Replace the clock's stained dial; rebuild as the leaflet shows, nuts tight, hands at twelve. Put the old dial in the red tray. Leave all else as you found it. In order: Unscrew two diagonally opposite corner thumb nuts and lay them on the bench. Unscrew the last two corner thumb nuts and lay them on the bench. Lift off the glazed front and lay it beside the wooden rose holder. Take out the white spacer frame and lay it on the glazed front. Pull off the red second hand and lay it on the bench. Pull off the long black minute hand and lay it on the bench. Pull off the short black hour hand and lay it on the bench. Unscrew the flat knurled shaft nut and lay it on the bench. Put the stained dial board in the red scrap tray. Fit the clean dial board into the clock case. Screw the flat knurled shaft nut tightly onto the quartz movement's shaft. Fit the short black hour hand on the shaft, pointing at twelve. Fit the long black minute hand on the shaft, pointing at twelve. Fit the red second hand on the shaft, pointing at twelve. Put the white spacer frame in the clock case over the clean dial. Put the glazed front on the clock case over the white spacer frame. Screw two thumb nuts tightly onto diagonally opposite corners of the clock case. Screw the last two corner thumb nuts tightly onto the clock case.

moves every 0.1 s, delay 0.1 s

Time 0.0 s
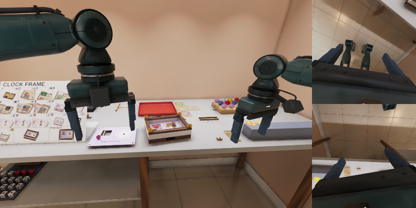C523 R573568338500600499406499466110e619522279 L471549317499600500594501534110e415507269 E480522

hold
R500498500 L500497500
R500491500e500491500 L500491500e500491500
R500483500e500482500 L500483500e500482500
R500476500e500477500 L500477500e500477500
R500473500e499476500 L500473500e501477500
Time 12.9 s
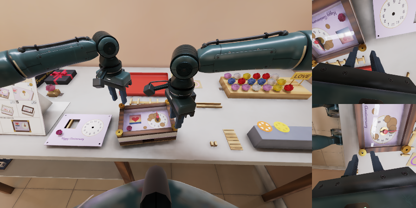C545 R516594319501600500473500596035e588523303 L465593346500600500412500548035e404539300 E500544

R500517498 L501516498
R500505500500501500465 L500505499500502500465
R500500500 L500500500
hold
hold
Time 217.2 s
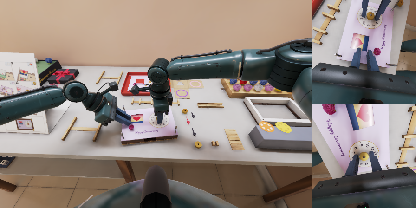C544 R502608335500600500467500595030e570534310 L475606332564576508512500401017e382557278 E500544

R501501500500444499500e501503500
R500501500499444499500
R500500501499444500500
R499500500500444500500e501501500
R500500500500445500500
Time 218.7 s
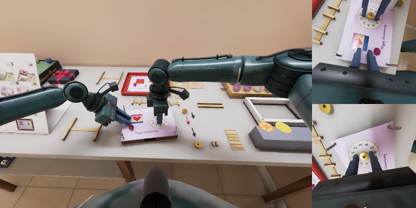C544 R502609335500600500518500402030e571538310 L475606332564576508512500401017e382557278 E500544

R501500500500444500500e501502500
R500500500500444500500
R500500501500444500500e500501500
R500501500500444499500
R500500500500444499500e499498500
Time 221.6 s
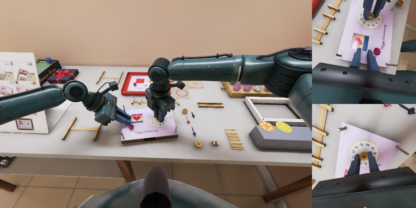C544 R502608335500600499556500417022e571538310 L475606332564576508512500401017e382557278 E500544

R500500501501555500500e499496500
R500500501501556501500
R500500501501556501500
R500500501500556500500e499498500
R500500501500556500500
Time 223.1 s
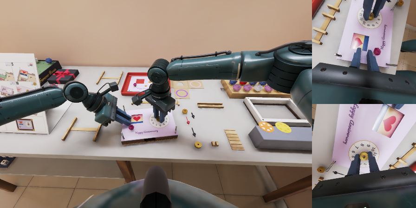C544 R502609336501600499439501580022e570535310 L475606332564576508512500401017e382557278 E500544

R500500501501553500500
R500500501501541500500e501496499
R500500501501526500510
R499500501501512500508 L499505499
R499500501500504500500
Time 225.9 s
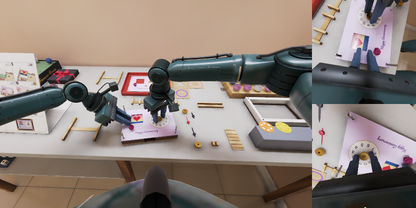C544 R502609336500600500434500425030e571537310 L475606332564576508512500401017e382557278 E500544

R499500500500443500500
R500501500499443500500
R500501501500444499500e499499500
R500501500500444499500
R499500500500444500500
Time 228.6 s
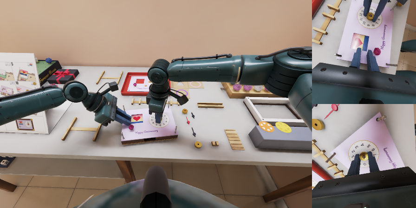C544 R502609335500600500458500409022e571537310 L475606332564576508512500401017e382557278 E500544

R500500501500552500500e499497500
R500500501500552500500
R500500500500551500500
R500500500501549500500e499497500
R500500500500538500500
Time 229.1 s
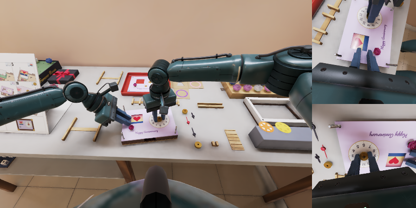C544 R502609335500600500404500473022e571537310 L475606332564576508512500401017e382557278 E500544

R500500500500526500500
R500500501500514500500
hold
hold
hold
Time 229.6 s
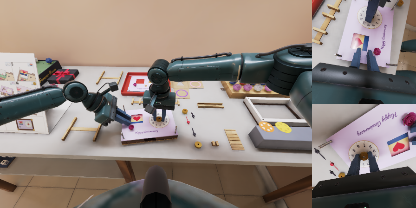C544 R502609335500600500401500512022e571536310 L475606332564576508512500401017e382557278 E500544

hold
R500500501500512500500
R500501501500521500500
R500501500500523500500e499497500
R500501500500520500500
R500500500500512500500
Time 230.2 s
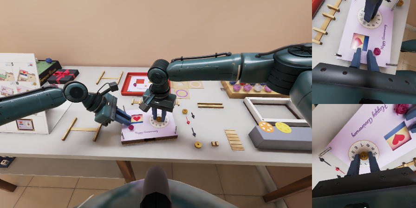C544 R502609335501600500408500540024e571536310 L475606332564576508512500401017e382557278 E500544

hold
hold
R500500500500501500512
hold
hold
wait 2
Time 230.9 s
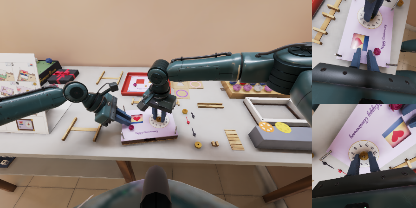C544 R502609335501600500410501543032e571536310 L475606332564576508512500401017e382557278 E500544

hold
R499498501
R499486501
R502474501500499500500
R515469504500494500500
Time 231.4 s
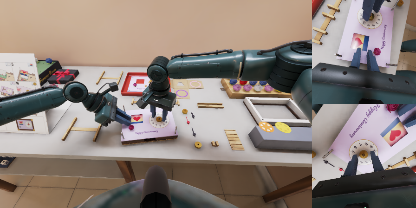C544 R502603336501600500410500543036e571533310 L475606332564576508512500401017e382557278 E500544

R529471508500487500496 L500504499
R543482512499481500500e534491489 L500496499
R552494514499477500494e539496486 L500487499
R555500515499476500500 L500478501
R554503515500477500500 L502478501500500500517
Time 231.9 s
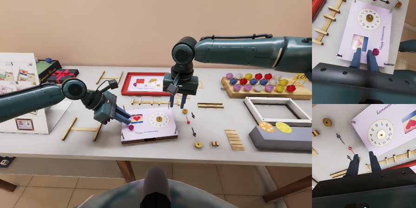C545 R522595341500600500401500515028e585529305 L475603332564577508512500401018e382556278 E500544

R545516512500480500500 L510487501
R533529509500485499500 L521497502500500500530
R518535505500492499500 L531502504
R506533502500497500497e500513501 L536502505
R500520500 L534501504
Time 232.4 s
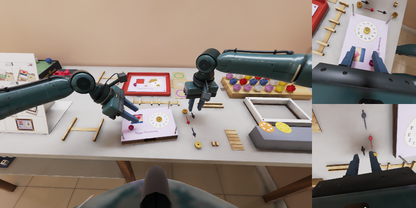C545 R540607346500600500401500488028e597536300 L485599333564577507512500401050e387555284 E500544

R499507500 L527501503
L515501502
hold
hold
hold
hold
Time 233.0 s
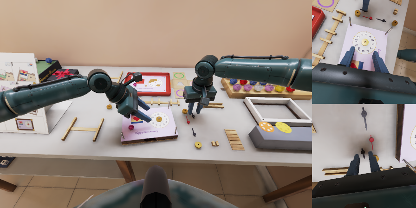C545 R540610346500600500401500488025e597537300 L494599334563577508512500401050e394556291 E500544

hold
R502508500500500499497 L499507499
R503515499500500499495 L499514499
R502516499 L499517499
R501511500 L499515499
L500513499e500503499
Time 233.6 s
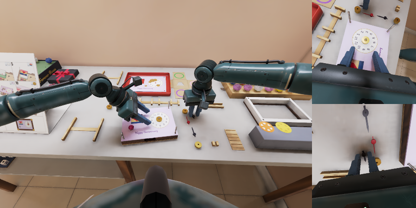C545 R540615346500600500401500488020e597540300 L494603334564577508512500401050e394558290 E500544

R500502500500500500480 L500511500e500501500
L500510500
L500513500
L500514500
hold
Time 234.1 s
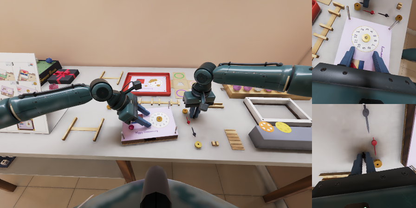C544 R540616346500600500401500488011e597541301 L494606334565576508512500401050e394559290 E500544

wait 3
R500501502
hold
R500501502
hold
hold
R500488501
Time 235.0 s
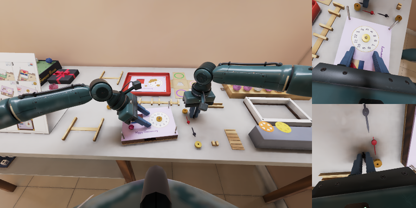C544 R540616347500600500401500488011e597541301 L494606334565576508512500401050e394559290 E500544

R500474501
R499460501e503478497
R495456500
R479464497
R462479493
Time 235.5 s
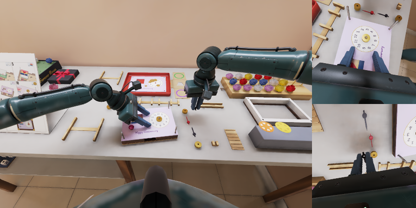C544 R539599346500600500401500488011e596532301 L494606334565576508512500401050e394560290 E500544

R451491492
R448498492499499501500e465495515
R448501491
R451502492
R459508493500499500500
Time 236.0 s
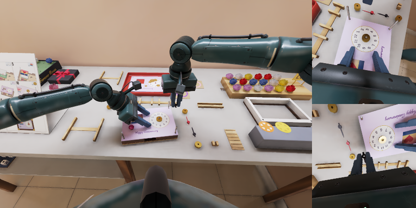C544 R513595341500600499401500487011e577530308 L494606334565576508512500401050e394560290 E500544

R470514496
R484515499
R495513501
R500508501
hold
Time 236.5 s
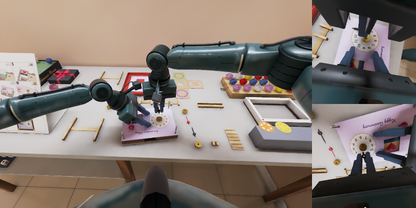C544 R502600339500600500401500486011e570533310 L494606334565576508512500401050e394560290 E500544

hold
hold
R501503495
R502506490
R502509493
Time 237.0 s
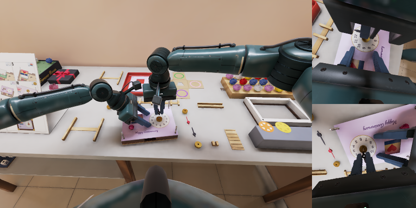C544 R502602336500600500401500486011e572534310 L494606334565576508512500401050e394560290 E500544

R501510498
R500509501
R500507501500501501500e500499500
R500506502
R500505501
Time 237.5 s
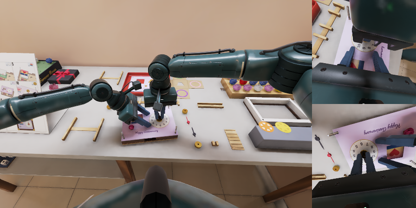C544 R502605335500600500401500487011e572535310 L494606334565576508512500401050e394560290 E500544

hold
hold
hold
R499501500
hold
hold
R499501500
hold
hold
R500502500
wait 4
R500501501
hold
hold
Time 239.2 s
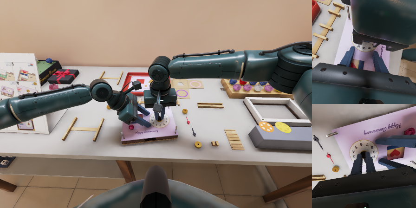C544 R502606335499600500401499487011e572535310 L494606334565576508512500401050e394560290 E500544

hold
R499501501
hold
hold
R500501500
hold
hold
R500501501
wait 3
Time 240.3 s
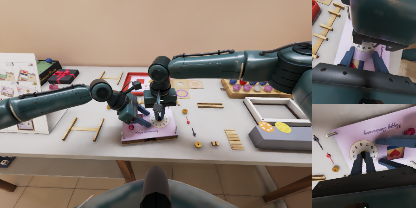C544 R502606335499600500401499487011e572535310 L494606334565576508512500401050e394560290 E500544

R499501502
R499501501
hold
R499501500
hold
R500501500
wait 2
R500502501
hold
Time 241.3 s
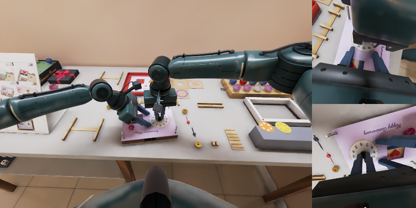C544 R502606335499600500401499487011e572535310 L494606334565576508512500401050e394560290 E500544

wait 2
R500503501
R500504501
R500505501
R500506501
R500507501
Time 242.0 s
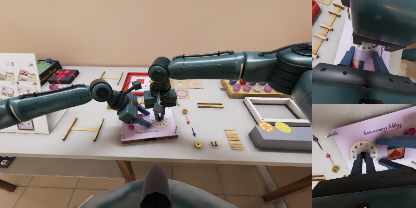C544 R502607336499600500401499487011e572536310 L494606334565576508512500401050e394560290 E500544

R500508501
hold
hold
R500506500
R500504500
R499501500
R499500500
R499499500
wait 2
R499499500499500500510
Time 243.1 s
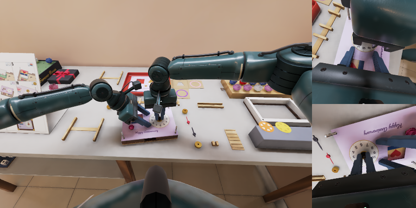C544 R502607335500600500401500487011e572536310 L494606334565576508512500401050e394560290 E500544

hold
hold
R501501502
R501494502
R500482501
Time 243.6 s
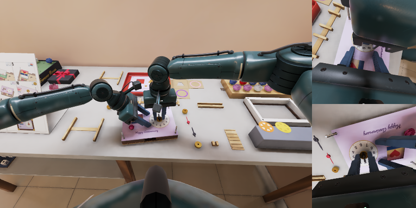C544 R502606335500600499401500487021e571536310 L494606334565576508512500401050e394560290 E500544

R508474498
R522475493
R536482489500500500503e536486488
R545493485e545490483
R550500483
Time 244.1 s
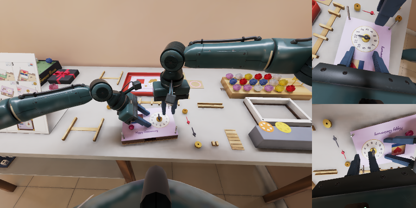C544 R516595331500600500401500487024e586529305 L494606334565575508512500401050e394560290 E500544

R551501482
R545510484500501499500
R534525489
R521535494499500500503
R509535498499500500500e505514498
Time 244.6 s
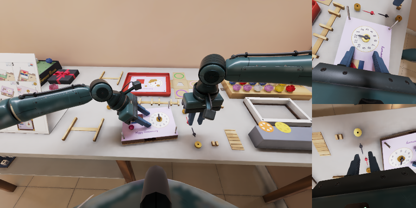C544 R535601324500600500401500488024e603531296 L494606334565576508512500401050e394560290 E500544

R502526500e499508502
R500512501
hold
R500501501
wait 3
R501509501500501500496
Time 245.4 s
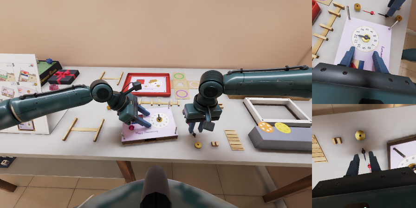C544 R537610323500600500401500488027e604536296 L494607334565576508512500401050e394560290 E500544

R501517500500501500493
R501517500500501500500
R501512501
hold
R500503501
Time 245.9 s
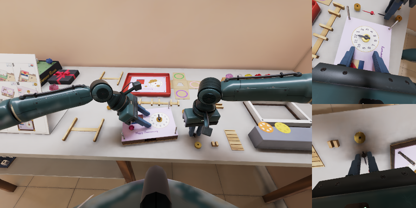C544 R537617323500600500401500489020e604539296 L494607334565576508512500401050e394560290 E500544

hold
R500501501499500500480
hold
R500501501500500500500
R500501501
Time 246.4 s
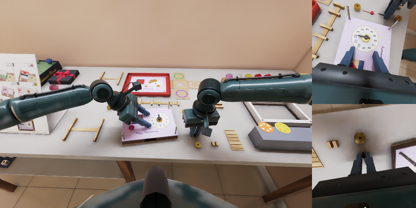C544 R537617323500600500401500489011e604539296 L494607334565576508512500401050e394560290 E500544

hold
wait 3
R500488501
R500474501
R499461502
R495457503e498478499
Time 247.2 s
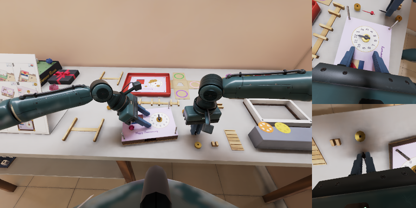C544 R537609323500600500401500489011e605535295 L494607334565576508512500401050e394560290 E500544

R481465509e484480509
R465478517499499500500e468487520
R456490521
R453497523500499500500
R452501523500499500500
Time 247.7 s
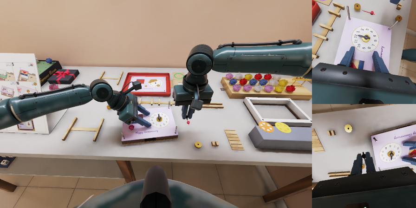C544 R522595330500600499401500488011e589529304 L494606334565575508512500401050e394560290 E500544

R454503522500498501500
R463509518
R474514514
R486515509e484506504
R496513504e495502501
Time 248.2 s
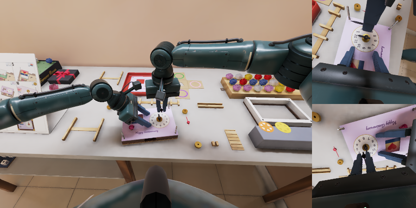C544 R502599338500600499401500486011e571533310 L494606334565575508512500401050e394560290 E500544

R500508501e500501500
hold
hold
hold
R501503496
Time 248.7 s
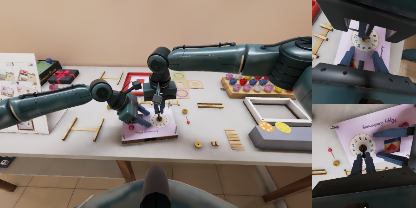C544 R502601338499600500401499486011e571533310 L494606334565575508512500401050e394560290 E500544

R502505491500501500500
R501507493
R500508498
R500507501
R500506501
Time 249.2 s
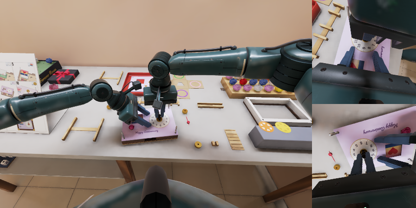C544 R502604336499600500401499487011e572534310 L494606334565575508512500401050e394560290 E500544

R500505501
R500505501
hold
hold
R501502501
R501501501
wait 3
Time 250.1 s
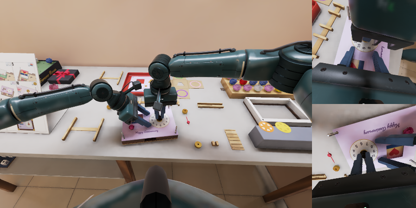C544 R502605336499600500401499487011e572535310 L494606334565575508512500401050e394560290 E500544

hold
R501502501
R500502501
R500503501
hold
hold
R500502501
hold
R500501501
hold
hold
R499501501
hold
hold
R501501501
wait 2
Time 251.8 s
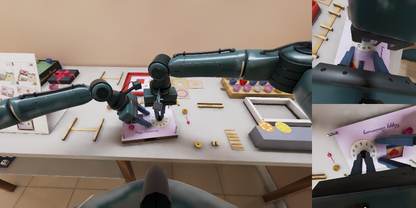C544 R502605336499600500401499487011e572535310 L494606334565575508512500401050e394560290 E500544

hold
hold
R500501502
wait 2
R499501501
R499501500
hold
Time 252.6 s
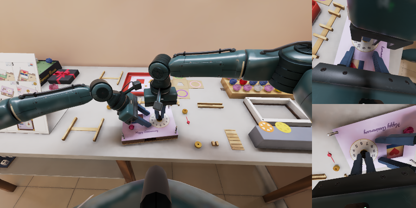C544 R502605336499600500401499487011e572535310 L494606334565575508512500401050e394560290 E500544

hold
R501501501
hold
R501502501
hold
R500503502
hold
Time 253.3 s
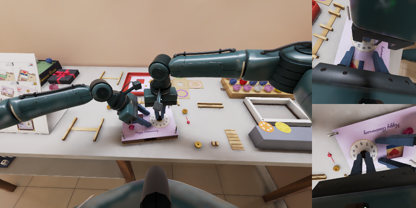C544 R502605336499600500401499487011e572535310 L494606334565575508512500401050e394560290 E500544

hold
R500501501
R500500501
hold
R499501501
R499502501
hold
R501501501
hold
